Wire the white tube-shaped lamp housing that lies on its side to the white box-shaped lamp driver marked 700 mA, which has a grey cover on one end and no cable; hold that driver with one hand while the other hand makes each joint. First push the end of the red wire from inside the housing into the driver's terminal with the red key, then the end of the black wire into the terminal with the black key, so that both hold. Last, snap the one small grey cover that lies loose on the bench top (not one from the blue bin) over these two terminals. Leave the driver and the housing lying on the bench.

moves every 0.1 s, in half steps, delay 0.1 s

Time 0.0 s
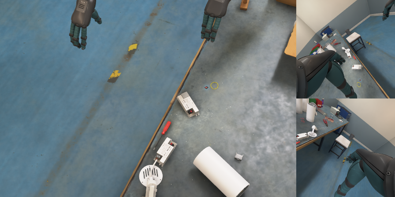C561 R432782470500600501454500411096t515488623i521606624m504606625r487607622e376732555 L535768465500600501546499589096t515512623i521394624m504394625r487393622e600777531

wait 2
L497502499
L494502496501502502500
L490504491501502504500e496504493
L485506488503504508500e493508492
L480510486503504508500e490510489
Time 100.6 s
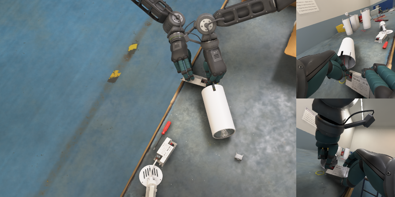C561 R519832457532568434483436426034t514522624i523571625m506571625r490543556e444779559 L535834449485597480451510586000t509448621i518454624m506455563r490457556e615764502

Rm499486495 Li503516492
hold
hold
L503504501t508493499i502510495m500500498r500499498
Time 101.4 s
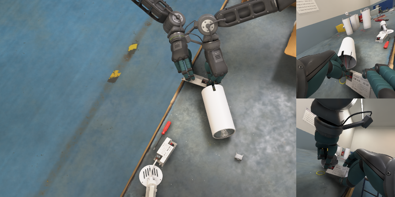C561 R520832457532568434483436425034t515522624i523571625m506571625r490543556e444779559 L536834449485597480451510587000t508449621i518456623m506453562r490456554e616763502

hold
Lm500502500
hold
hold
R499500498500498500500 L499502503499506498500t508499500i500502499m500501501r500501501
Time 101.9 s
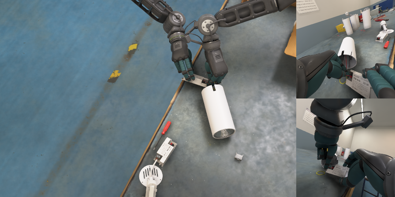C561 R520832457532568434483436425034t515522624i523571625m506571625r490543556e444779559 L537834449485597480451510587000t508449622i518456623m506454563r490456555e616763502

R499502498500496500500 L500502506497510497500t507506502i499495501m500502504r500502505
R499502496500492500500t503531490i499484496 L502502506496516495500t507515503i498486503m500502508r500502507
R499500496500492500500 L503502508495520491500t507518503i497483503m500502510r500502509
R496500495500490500500e487488487 L502502506494526489500t508520504i497480504r500502507
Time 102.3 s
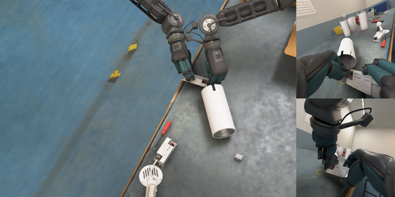C561 R519832456535568435486436425034t515522624i523571625m506571625r490543556e442778558 L537835449486597479460514591000t508451621i518455621m506456570r490459562e617762502

R496500495500490500500e487488485 L502500506492528490500t509522504i496478504m500500505r500501504
R496500495500490500500 L501500504492530490500t511525505i496476505m500500502
R496500495500492500500 L502502506492528490500t513528506i495473506
R496500495500492500500 L502502506492528490500t514531507i494470507
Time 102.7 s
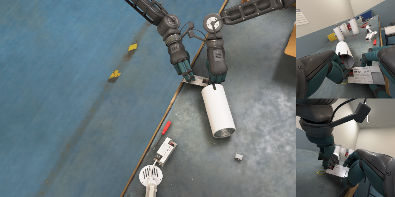C561 R519832455540568438491436424034t515522624i523571625m506571625r490543556e440777556 L537835450488597477478520595000t509453618i518454620m506456574r490460566e620760502

R494502496501492502500 L500502506492528488500t516532507i494467507
R496500495500490500500 L499500503492528488500
R501500496500490500500 L496500501493526492500t506510501i500505500
R501500497500492500500 L495500504496522493500t504504501i502515499
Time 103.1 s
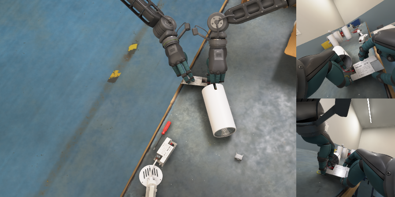C561 R518833454544568441496435424034t513522624i523571625m506571625r490543556e438775554 L538835450491596473500527596026t521481625i513423627m506456574r490460566e623756502

Rt505530490i499485496 L497500503496516495500t501499501i502516499
R502500499500498500500 Lt500493500i501510498
Lt499490500
L502500499500500500500t498488499
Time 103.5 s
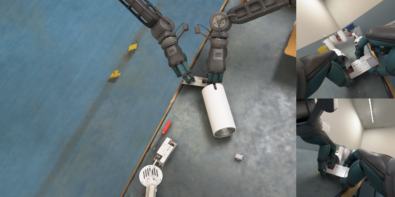C561 R518832454545568442498436424034t516522624i524572625m506571625r490543556e438774554 L537835451491596472508528596016t522480626i515440625m506456574r490460566e624755502

Lt497488499
Lt496488498
Rt500531490i498482496 Lt496488497
Lt496488497
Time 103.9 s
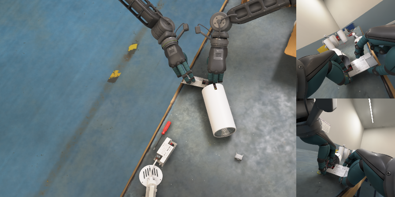C561 R518832454545568441498435424034t517522624i524572625m506571625r490543556e438774554 L537835451491596472508528596009t517472626i516440625m506456574r490460566e624755502

Rt500532489m500485494
Rt500531490 Lt499499500
Rt500529491i499483496m500486495 L501502502499502498500t500503501
Ri499484496m500487495 L501502502497508492500t500504501
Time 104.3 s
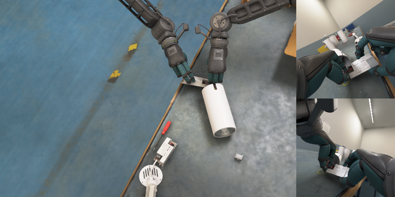C561 R518832454545568442498435424034t516522624i523572626m506571625r490543556e438774554 L537835451491596472508529595000t515463624i516440625m506456574r490460566e624755502

Rt500528491 L503502501498514488500
Ri498485496 L503500501497516486500
Rt500527492m499488496 L502500499496514489500t500501500
L500498500497508492500
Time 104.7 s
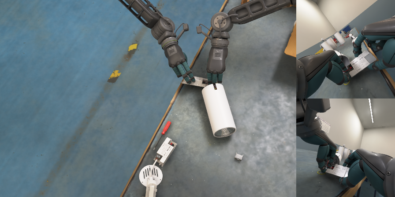C561 R518832454545568441498435424034t516522624i523572625m506571625r490543556e438774554 L538835451497595470520530593003t515466624i516440625m506456574r490460566e624754501

L500500500500500500500
L499498498502492506500e498496494
Rt500528491i499485496m500487495 L499498496503488509500
L499496496504488511500
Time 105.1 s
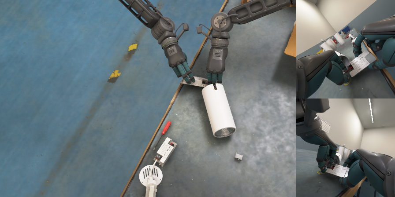C561 R518832454545568442498435424034t516522624i523572625m506571625r490543556e438774554 L538835450495596471516529594003t515467624i516440625m506456574r490460566e624754500

L499498498503490509500
Rt500530490i499484496m500486495 L500500500
hold
hold
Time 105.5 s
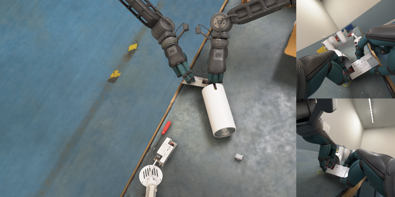C561 R518832454545568441498435424034t515522624i524571625m507571625r490543556e438774554 L537834450493596472511529595003t515467624i516440625m506456574r490460566e624754501

hold
Lt500495500i500504500
L500498500
Li500504500
Lt500496500i500505500
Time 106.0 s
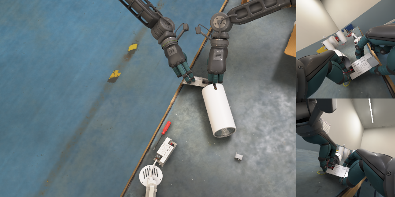C561 R518832454545568441498435424034t515522624i524571625m507571625r490543556e438774554 L538834450493596472511529595000t515463624i516443625m506456574r490460566e624754501

Lt500496500
Lt500496500i501505500
Lt500495500i501505499
Lt500495500i501506499
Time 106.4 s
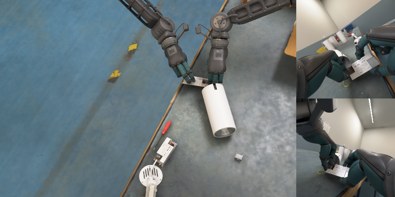C561 R518832454545568441498435424034t515522624i524571625m507571625r490543556e438774554 L538834450493596472511529595000t515459625i516446626m506456574r490460566e624754501

Lt500495500i500502500
L498502501t501496498i501505498
L496504501t501491496i502511496m500500497r500500498
L496504501r500500497
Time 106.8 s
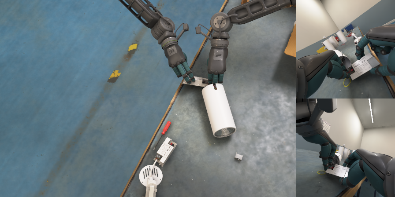C561 R518832454545568441498435424034t515522624i524571625m507571625r490543556e438774554 L538834450493596472511529595000t515459625i517448626m506456574r490460566e624754501

L496502501t501488497i501510497m500500497
Rt501529491i498485496m499487495 Lt501486496i501510496m500500497r500500497
Lt502484495i502511495m500500497r500500497
Lt502484494i503514494m500500497
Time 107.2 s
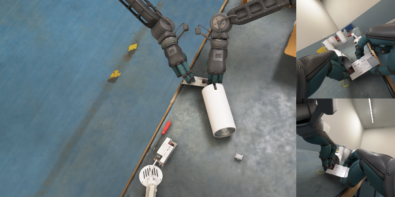C561 R518832454545568442498435424034t515522624i523571625m507571625r490543556e438774554 L537835450493596472511529595000t514458625i517450625m506456570r490460562e624754501

Lt502482494i503516494m500500497r500500497
Lt501481493i501518492m500500497
Rt502530490i499484496m500486495 Lm500500497r500499497
L496500501i502518492m500500497
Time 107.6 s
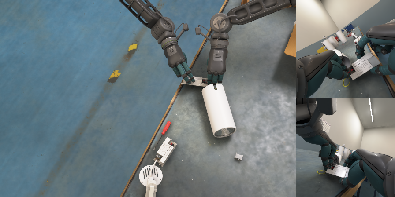C561 R518832454545568442498436424034t514522624i523571625m506571625r490543556e438774554 L537835450493596472511529595000t515457625i518449626m506456566r490460559e624754501

R506500500 L494500502m500500497r500499498
R508500499 L492500503m500499498r500499499
R510500499 L491500503r500499499
Lr500499499
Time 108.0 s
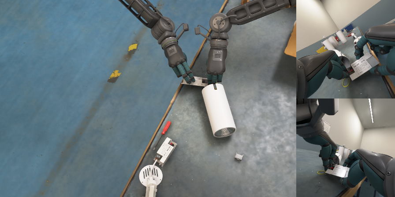C561 R518832454545568441498435424034t513522624i524571625m507571625r490543556e438774554 L537835450493596472511529595000t514457625i517449625m506456563r490458557e623755501

R509502501t505530491 Lt503482493r500499499
hold
hold
hold
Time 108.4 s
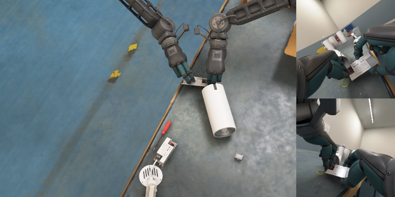C561 R518832454544568441497435424034t513522624i524571625m507571625r490543556e438774554 L537835450493596472511529595000t514457625i517449625m506455563r490457556e623755501

R507500502 L496500501
R503500501 L501500502
R497502503 L503498503
R494502502 L505498503
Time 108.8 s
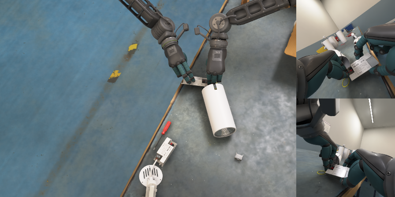C561 R518832454545568442498436424034t514522624i524571625m507571625r490543556e438774554 L537835450493596472511529595000t514457625i517449625m506455563r490457556e624754501

hold
R496500501
Lt502484495i503516494
Lt502487496i502513495
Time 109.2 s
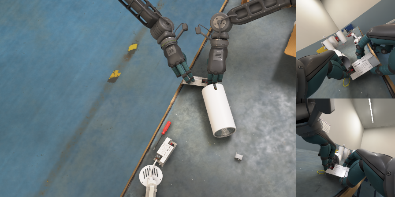C561 R518832454545568442498436424034t515522624i524571625m507571625r490543556e437774554 L537835450493596472511529595000t514457625i517449625m506455563r490457556e624754501

Lt502491497i502510497
Lr500500501
Lm500500501
hold
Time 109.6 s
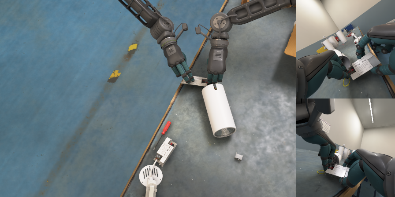C561 R518832454545568442498436424034t515522624i524571625m507571625r490543556e437774554 L537835450493596472511529595000t514459625i517449625m506455563r490457556e624754501

hold
R504500499t504529490i498485496m499487495 L499498503t501488497
R508500497 L497498505i501510496
R512500498 L496498506t501488496
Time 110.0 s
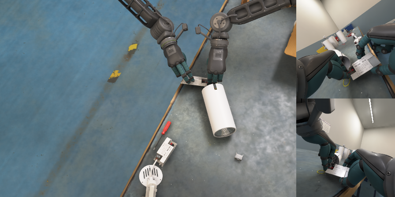C561 R518833454545568442498436424034t515522624i524571625m507571625r490543556e437774554 L537834450493596472511529595000t515458626i518450625m506455564r490457557e624754501

R514500497t504532490i498484496m499486495 L493498504t501488496i501512496
R513500500t504534489i498483496m499485495 L492498503t502484495i502513495m500500499
Rt504534488i498482495m499484494 Lt502482495i502514495r500500499
R509500501 Lt503481494i503516493
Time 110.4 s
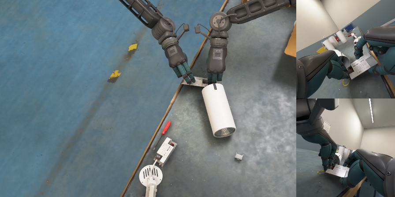C561 R519833454544568441498436424034t515522624i523571625m506571625r490543556e438774554 L537834451493596472511529595000t514458625i517449625m506455564r490457557e624754501

Rt505533489i499483495m499485494 Lt503480493i504518492
Lt503478492i504520491
Rt505532490i499483496m500485495
hold
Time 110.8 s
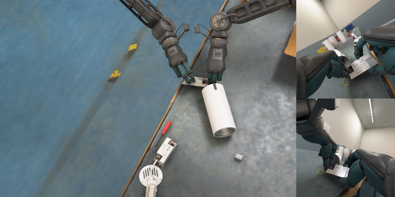C561 R519833454544568441498436424034t515522624i523571625m505571625r490543556e438774554 L537834451493596472511528595000t513456625i517449625m506455563r490457556e624754501

L492498501t504473489i505526487
L490498501t505470487i506528485
Rt504531490i499484496m500486495 L486498503i506529485
Rt504530491m500487495 L484498501
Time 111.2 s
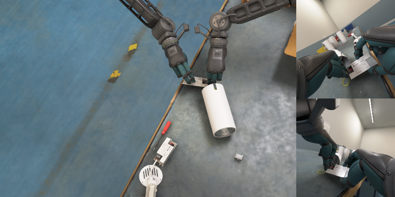C561 R519833454544568441498436424034t515522624i523571625m506571625r490543556e438774554 L537834451493596472511529595000t513456625i517449625m506455563r490457556e623755501

Rt504529491i499485496 L484498501
hold
hold
Rt503530491
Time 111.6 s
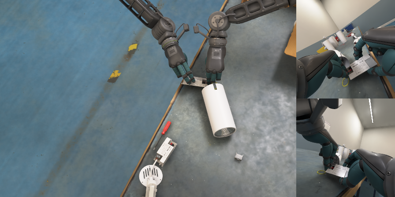C561 R518833454544568441497436423034t515522624i523571625m506570625r490543556e438774554 L536834451494596472511529595000t513456625i517450625m506455563r490457556e623755501

hold
hold
R507498502 L493500498
R503498503 L497502497
R499498503 L501502496
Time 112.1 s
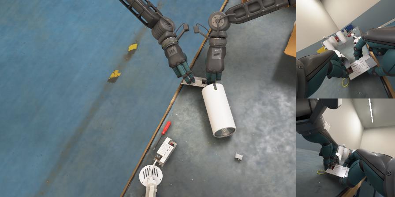C561 R518833454544568441497436423034t515522624i524571625m507570625r490543556e438774554 L536834450493596472511529595000t513456625i517450625m506455563r490457556e623755501

R495500504 L503502497
R492500503 L505502496
R492500503 L508502497
R494500500 Lt504477491i504521490m500500499
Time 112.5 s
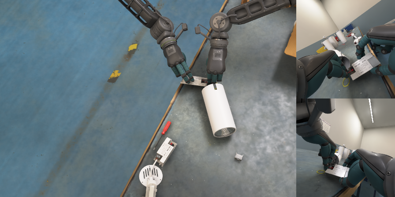C561 R517832454545568442498436424034t516521624i524571625m507570625r490543556e437774555 L537835450493596472511529595000t513456625i517451625m506455563r490457556e624754501

Lt503484495i502514494
hold
hold
Li494509495
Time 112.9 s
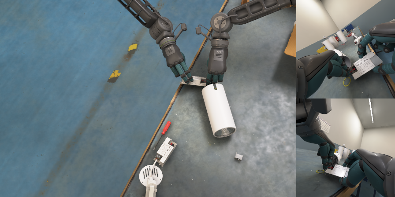C561 R517833454545568442498436424034t515521624i524571625m507570625r490543556e436774555 L538835450493596472511529595000t514453624i525455624m506454562r490457556e624754501

Lt503485494i495511495
Lt503482492i497515492
R496500501 Lt507489496i502511495
R494500500
